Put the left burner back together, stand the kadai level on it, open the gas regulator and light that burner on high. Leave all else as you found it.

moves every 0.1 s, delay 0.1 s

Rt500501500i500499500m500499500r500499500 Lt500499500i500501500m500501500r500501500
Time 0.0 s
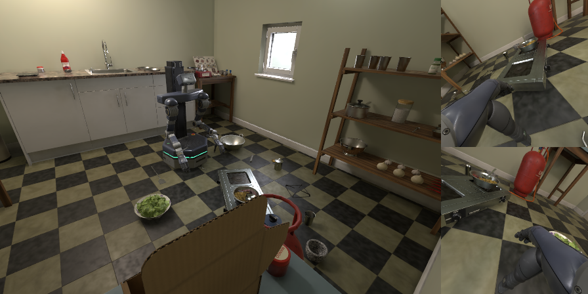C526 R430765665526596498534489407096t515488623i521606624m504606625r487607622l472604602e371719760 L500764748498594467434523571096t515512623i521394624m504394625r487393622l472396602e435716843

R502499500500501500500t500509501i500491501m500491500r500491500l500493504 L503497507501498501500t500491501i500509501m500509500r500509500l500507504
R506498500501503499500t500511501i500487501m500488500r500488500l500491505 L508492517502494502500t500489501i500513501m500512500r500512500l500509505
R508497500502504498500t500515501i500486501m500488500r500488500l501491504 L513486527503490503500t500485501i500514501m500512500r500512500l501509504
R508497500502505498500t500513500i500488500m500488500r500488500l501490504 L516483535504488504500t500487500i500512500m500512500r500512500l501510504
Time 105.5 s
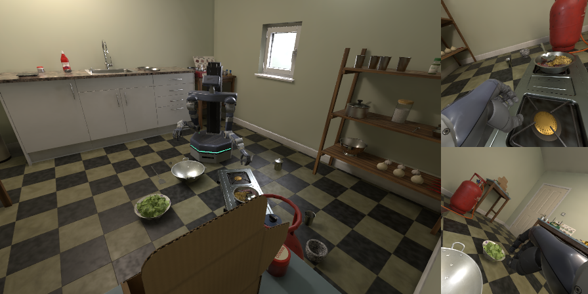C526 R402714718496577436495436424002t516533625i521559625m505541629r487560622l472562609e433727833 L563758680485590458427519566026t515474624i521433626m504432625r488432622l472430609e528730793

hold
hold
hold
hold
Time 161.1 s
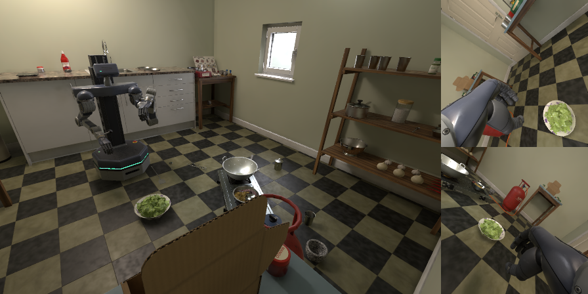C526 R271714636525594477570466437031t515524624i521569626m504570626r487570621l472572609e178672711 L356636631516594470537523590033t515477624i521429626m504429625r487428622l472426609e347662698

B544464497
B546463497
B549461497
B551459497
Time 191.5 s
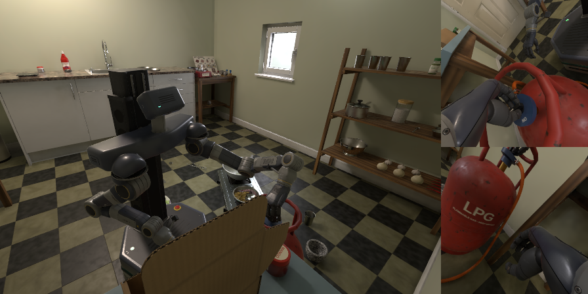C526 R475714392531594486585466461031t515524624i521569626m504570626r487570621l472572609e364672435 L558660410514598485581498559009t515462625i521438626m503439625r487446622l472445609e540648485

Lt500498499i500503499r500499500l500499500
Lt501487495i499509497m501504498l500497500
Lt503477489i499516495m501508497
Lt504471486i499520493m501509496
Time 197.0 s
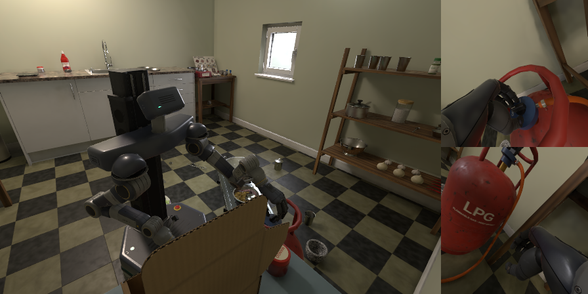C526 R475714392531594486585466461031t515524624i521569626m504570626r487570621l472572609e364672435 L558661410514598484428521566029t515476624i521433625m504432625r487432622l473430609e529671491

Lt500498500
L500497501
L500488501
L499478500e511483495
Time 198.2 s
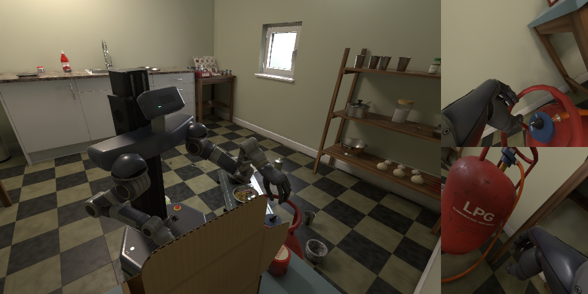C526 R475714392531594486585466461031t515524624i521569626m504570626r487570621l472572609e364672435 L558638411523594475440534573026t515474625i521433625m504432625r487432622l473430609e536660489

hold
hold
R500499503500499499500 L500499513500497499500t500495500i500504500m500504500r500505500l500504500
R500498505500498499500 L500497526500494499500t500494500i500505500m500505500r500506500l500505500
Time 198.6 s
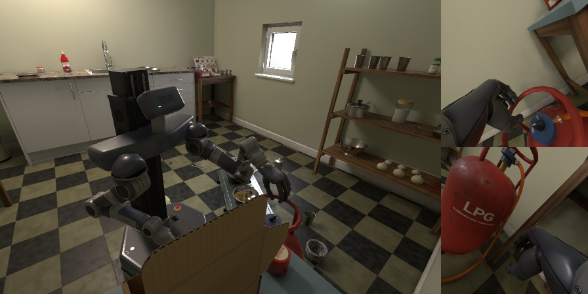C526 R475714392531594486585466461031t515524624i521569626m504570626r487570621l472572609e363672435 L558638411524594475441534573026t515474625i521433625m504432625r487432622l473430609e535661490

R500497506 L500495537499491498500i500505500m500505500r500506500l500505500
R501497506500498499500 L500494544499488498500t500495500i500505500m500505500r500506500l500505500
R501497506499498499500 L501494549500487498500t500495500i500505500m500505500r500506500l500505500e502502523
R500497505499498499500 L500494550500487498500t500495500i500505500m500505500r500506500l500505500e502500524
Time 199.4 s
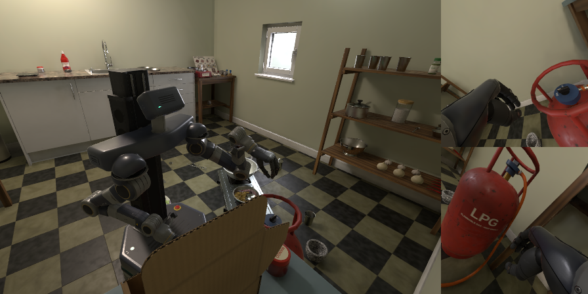C526 R476711397535593487587462467031t515524624i521569626m504570626r487570621l472572609e361669434 L560634451538591483422541547001t515461625i521446626m504445626r487447622l473443609e534665509

R501495509500497498500 L501507550500487498500t501487495i499508497m500504498
R501496509500497498500 L500512549500487498500t504470486i498517493m500508496
R501496509499497498500 L500516547500487498500t504467482i498519491m501509495e474523527
R501496509499497498500 L501520546500488498500t504475488i498516493m501506497e466528525
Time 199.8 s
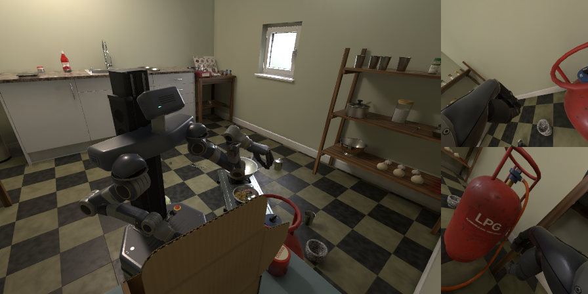C526 R477709401539592489587460471031t515524624i521569626m504570626r487570621l472572609e359667433 L561638474544590491416544531000t514454623i522448626m504449624r487449622l473447609e526674520

R501495509500496498500 L501524544500489498500t503486493i499511495m500504498e456534518
R501495510500496498500 L501528541500490498500t501495498i499506498m499501500
R501495510499497498500 L500531539500490498500t500502500i498501500m499500501
R501496510499497498500 L500533538500490498500m500499501
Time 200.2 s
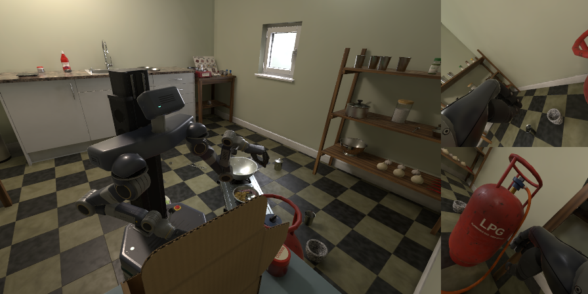C526 R478707405542590490587457476031t515524624i521569626m504570626r487570621l472572609e358666432 L562649493547588498413547516000t514454623i523448626m504449625r487449622l473447609e502690524

R501495510500496498500 L501533537500490498500
R501495510500496498500 L501534536500491498500t500499499
R501496509500496498500 L501535536500491498500
R501496509500496498500 L501535537500490498500m500501499
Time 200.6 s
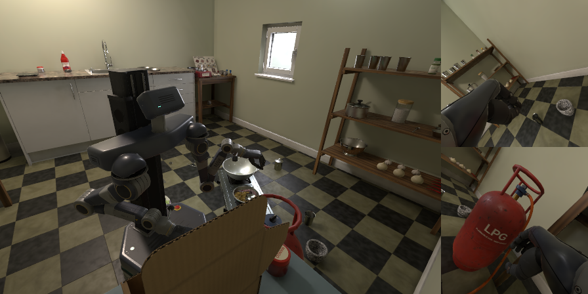C526 R479705410545589491587455481031t515524624i521569626m504570626r487570621l472572609e356664430 L562664510549587504413549503000t514457623i523449626m504449625r487449622l473447609e474700510

R502496509500497498500 L501535537500490498500
R502496509499497498500 L501535536499491498500
R501496509499497498500 L501535536499491498500
R501496509500497498500 L501535537500490498500
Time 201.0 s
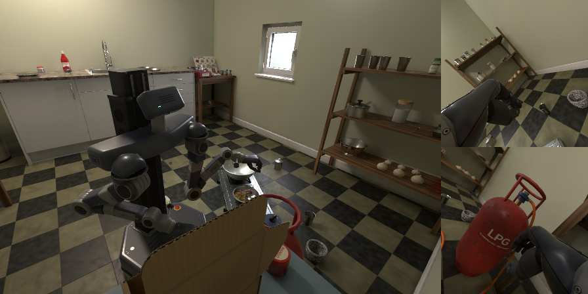C526 R479704414548588493587452486031t515524624i521569626m504570626r487570621l472572609e356664429 L563680526551586510415552490000t514457623i522449626m504449625r487449622l473447609e460699495

R501496509500496499500 L501535537500490498500
R501496509500496499500 L501535536500491498500
R501496508500497498500 L501534536500491498500i499502499
R501496507500498498500 L501534537500490498500
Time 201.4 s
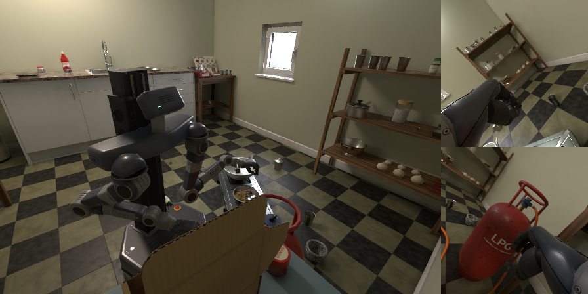C526 R480702418550587496586450491031t515524624i521569626m504570626r487570621l472572609e355663427 L564696543551584517419554478000t514457623i522449626m504449625r487449622l473447609e458698490

R501497506500498499500 L501535537500490498500
R501497505500498499500 L501534536500491498500
R501497505500498499500 L501533535500491498500
R501498505499498499500 L501532534500491498500
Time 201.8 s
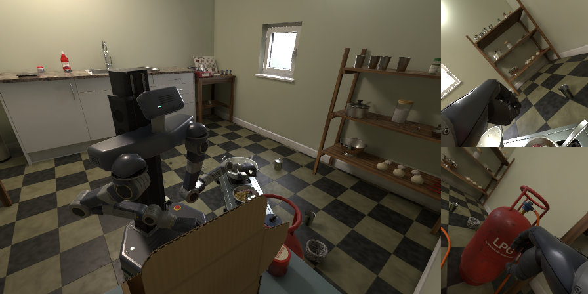C526 R481700420552586497585448494031t515524624i521569626m504570626r487570621l472572609e355663426 L565711560551583524424556467000t514457623i522449626m504449625r487449622l473447609e461699492

R501498505499498499500 L501527528500493498500
R501498505500498499500 L501520521500495499500
R500498503 L500510512500497500500
hold
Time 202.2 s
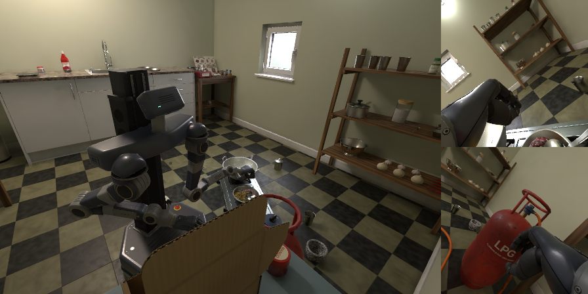C526 R481700423553585498585447497031t515524624i521569626m504570626r487570621l472572609e355664425 L565722571550582528429557459000t514457623i522449626m504449625r487449622l473447609e464699496

hold
R500500500
hold
hold
L500500499
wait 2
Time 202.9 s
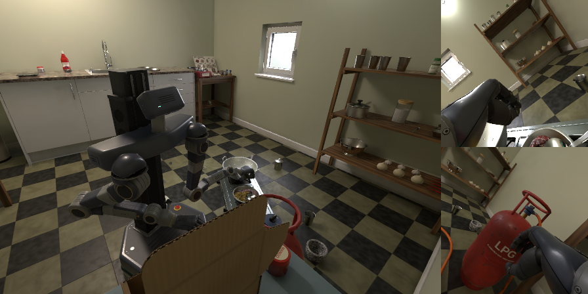C526 R481699423553585498585447497031t515524624i521569626m504570626r487570621l472572609e355664425 L565722571549582529429557459000t514457623i522449626m504449625r487449622l473447609e464699496

hold
B500500503
B501501510
B503503521
B505505532
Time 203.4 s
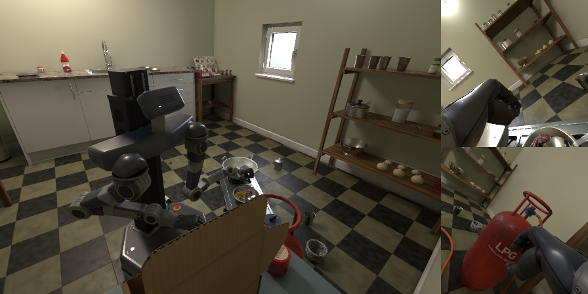C526 R483699425553585500585447499031t515524624i521569626m504570626r487570621l472572609e357664423 L562722576548582530430557457000t514457623i522449626m504449625r487449622l473447609e463699497

L501500500 B506506541
B506507550
B507509559
B508510566
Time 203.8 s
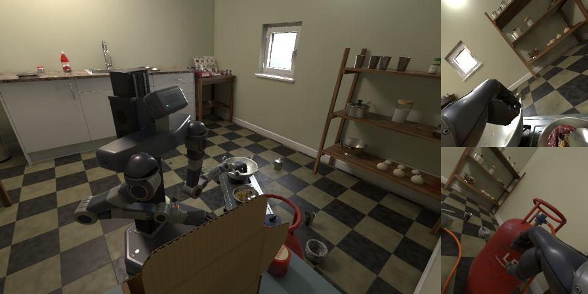C526 R493699435552585508584447512031t515524624i521569626m504570626r487570621l472572609e369664415 L549722596543582537438557447000t514457623i522449626m504449625r487449622l473447609e463699504

B509510571
B510511574
B510511576
B510511577
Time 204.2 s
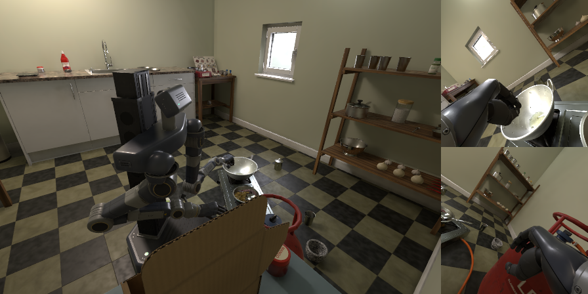C526 R505699453549585519579447531031t515524624i521569626m504570626r487570621l472572609e389664405 L523722623534582546451557434000t514457623i522449626m504449625r487449622l473447609e460699513

B510511577
B509511574
B508511569
B508510564
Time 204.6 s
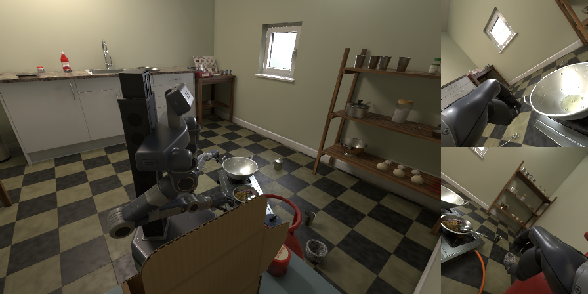C526 R513699474543585530570447548031t515524624i521569626m504570626r487570621l472572609e410664400 L491722643522582552467557425000t514457623i522449626m504449625r487449622l473447609e455699522

B508508557
B507506548
B505505539
B503504530
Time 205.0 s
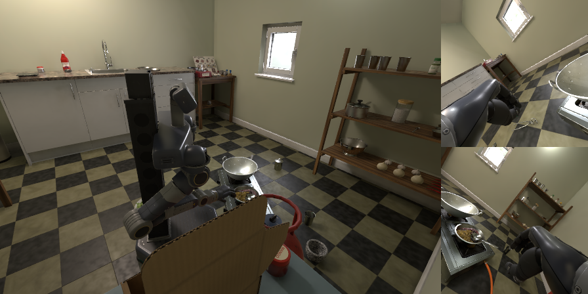C526 R515699488538585536562447558031t515524624i521569626m504570626r487570621l472572609e425664400 L468722652514582555479557421000t514457623i522449626m504449625r487449622l473447609e450699527

B502503519
B501502508
hold
hold
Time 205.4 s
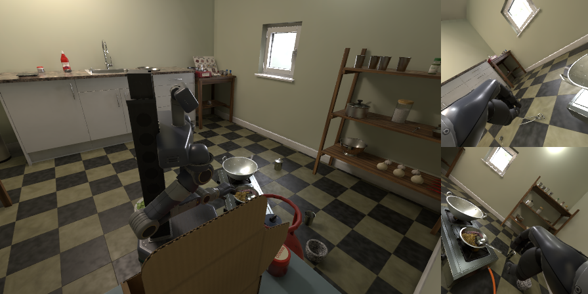C526 R515699492537585538560447560031t515524624i521569626m504570626r487570621l472572609e428664400 L462722654512582556482557420000t514457623i522449626m504449625r487449622l473447609e449699528

hold
R500503500e500503500 L500503500e500503500
R500510500e500510500 L500509500e500510500
R500517500e500517500 L500516500e500517500
R500522500e500520500 L500522500e500520500
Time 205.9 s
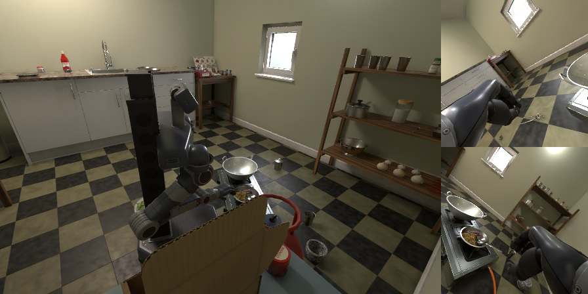C526 R515703492537585538560447560031t515524624i521569626m504570626r487570621l472572609e428668400 L462726654512582556482557420000t514457623i522449626m504449625r487449622l473447609e449703528

R500525500e500521500 L500525500e500520500
R500523499e500520500 L499522500e500520500
R500519499e500520500 L500519500e500520500
R500519500e500520500 L500520499e500520500
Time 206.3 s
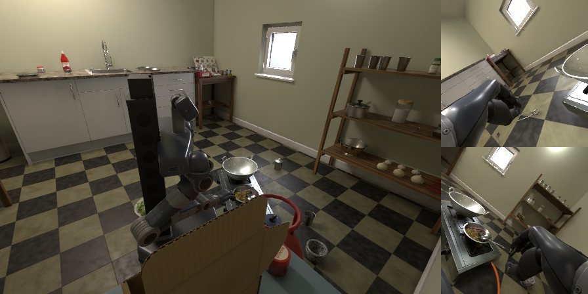C526 R515713492537585538560447560031t515524624i521569626m504570626r487570621l472572609e428677400 L462736654512582556482557420000t514457623i522449626m504449625r487449622l473447609e449712528

R500520500e500520500 L500520499e500520500
R500520500e500520500 L500520500e500520500
R500519500e500520500 L500519500e500520500
R500519500e500520500 L500519500e500520500
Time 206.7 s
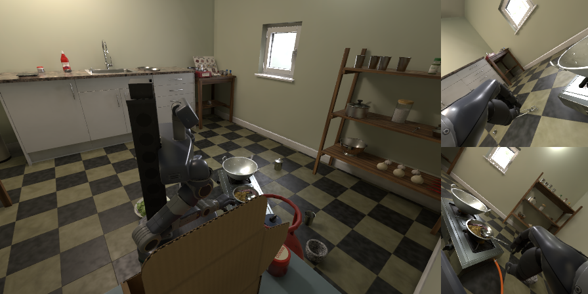C526 R515722492537585538560447560031t515524624i521569626m504570626r487570621l472572609e428686400 L462745654512582556482557420000t514457623i522449626m504449625r487449622l473447609e449721528

R500518500e500520500 L500518500e500520500
R500514500e499519500 L500513500e500520500
R500507500e499512500 L500506500e500513500
Re500504500
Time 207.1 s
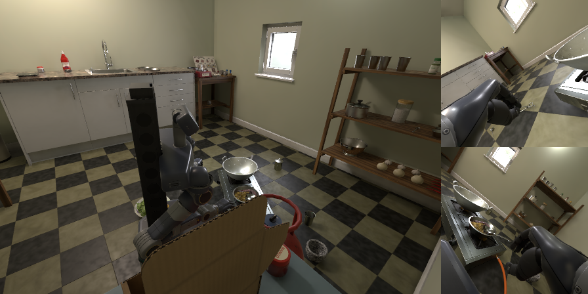C526 R515729492537585538560447560031t515524624i521569626m504570626r487570621l472572609e428694400 L462752654512582556482557420000t514457623i522449626m504449625r487449622l473447609e449729528

hold
hold
hold
L507510498
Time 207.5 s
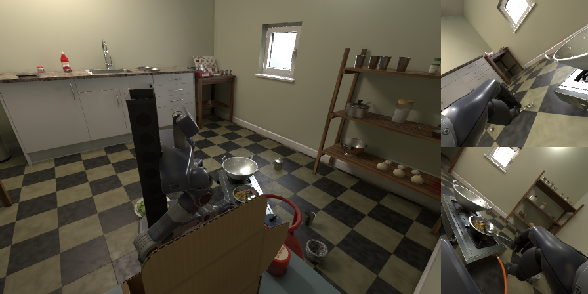C526 R515729492537585538560447560031t515524624i521569626m504570626r487570621l472572609e428693400 L462752654512582556482557420000t514457623i522449626m504449625r487449622l473447609e449729528

L515521497
L523530496
L527536495
L528539494
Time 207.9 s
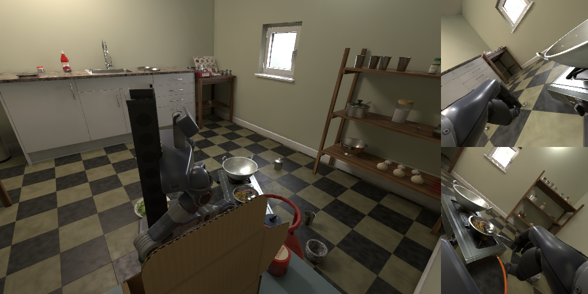C526 R515729492537585538560447560031t515524624i521569626m504570626r487570621l472572609e428694400 L471765652512582556482557420000t514457623i522449626m504449625r487449622l473447609e448729527

L529538495
L530538495500499499500
L529537495
L523533496
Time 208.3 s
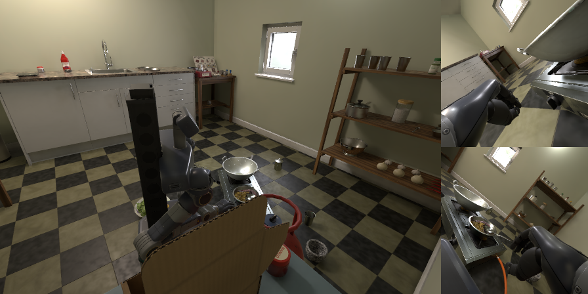C526 R515729492537585538560447560031t515524624i521569626m504570626r487570621l472572609e428694400 L484782650512582556483557420000t514457623i522449626m504449625r487449622l473447609e446729532

L518525497
L510514498
hold
hold
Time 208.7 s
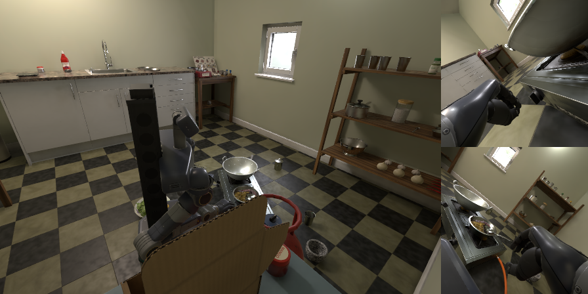C526 R515729492537585538560447560031t515524624i521569626m504570626r487570621l472572609e428694400 L489789649512582556483557420000t514457623i522449626m504449625r487449622l473447609e446730537

hold
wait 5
L509505503
L518511505
L519511505
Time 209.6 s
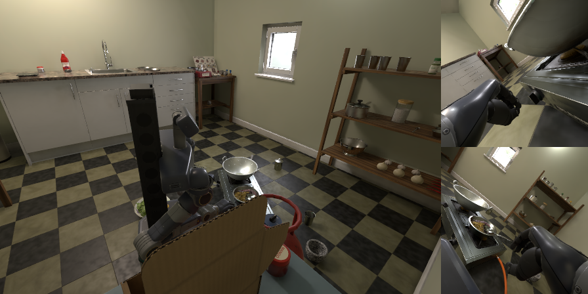C526 R515729492537585538560447560031t515524624i521569626m504570626r487570621l472572609e428694400 L492791650512582556483557420000t514457623i522449626m504449625r487449622l473447609e446730541

L517507505
L514503505
L511501505
L506500507
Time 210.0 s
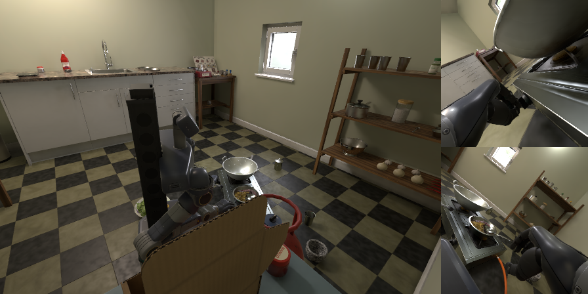C526 R515729492537585538560447560031t515524624i521569626m504570626r487570621l472572609e428694400 L499794652512582556483557420000t514457623i522449626m504449625r487449622l473447609e448729548

L501499509
L499498508
L498497507
L498497507
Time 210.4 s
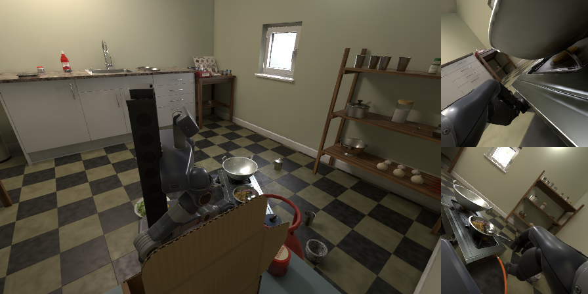C526 R515729492537585538560447560031t515524624i521569626m504570626r487570621l472572609e428694400 L499793655512582556483557420000t514457623i522449626m504449625r487449622l473447609e448729551

L498498507i500501500
L498499508
L498501508
L498502507i500498500
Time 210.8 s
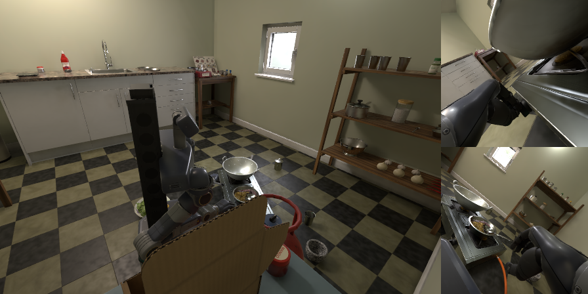C526 R515729492537585538560447560031t515524624i521569626m504570626r487570621l472572609e428694400 L499793658513582556483557420000t513458623i522452625m504449625r487449622l473447609e449728554

L498502506t501497499
L499503504
L499503503
L500503502t503480492i499510496m501505498
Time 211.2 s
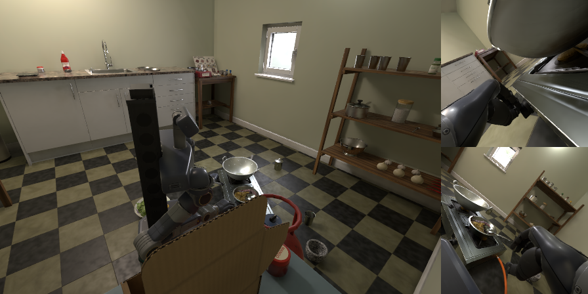C526 R515729492537585538560447560031t515524624i521569626m504570626r487570621l472572609e428694400 L499794660512582556483557420000t513457623i522449625m504449625r487449622l473447609e449728556

L500503501t506464479i498520490m501510495
Lt509456469i497526485m501513492
Lt509460471
Li498526485
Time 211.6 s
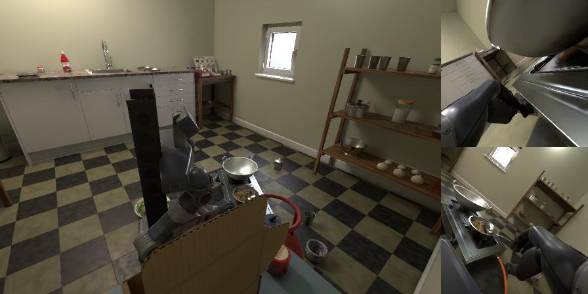C526 R515729492537585538560447560031t515524624i521569626m504570626r487570621l472572609e428694400 L499794661512582556483558420000t512450621i521450625m505447625r487449622l473447609e449728557

hold
hold
Lm498517491
hold
